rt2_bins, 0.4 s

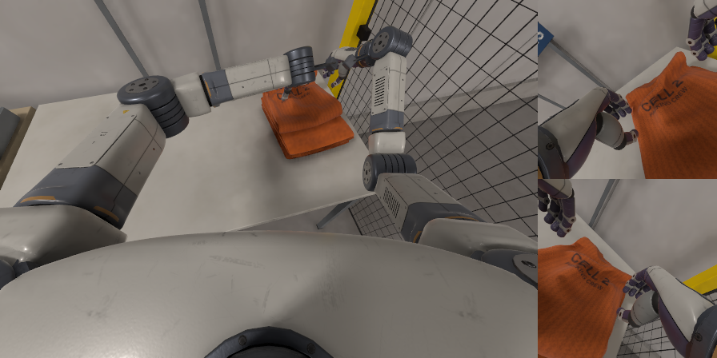R 738 -225 989, 20 9 -98, 85 47 22, 31, tips 15 24 124, 21 70 125, 4 71 125, -13 72 122, -27 74 110. L 672 -44 988, 21 6 -98, -94 -28 -22, 34, tips 15 -23 124, 21 -71 126, 4 -72 126, -12 -72 122, -28 -74 109. Base. Head 0 63. Camera 113 0 1409, 45 0 -89, 0 -100 0

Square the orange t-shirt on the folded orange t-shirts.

0 103 120 120 129 128 129 164 128 128 128 128 128 128 128 128 128 128 128 128 128 128 128 103 118 120 128 128 128 164 128 128 128 128 128 128 128 128 128 128 128 128 128 128 128 128 128 128 128 128
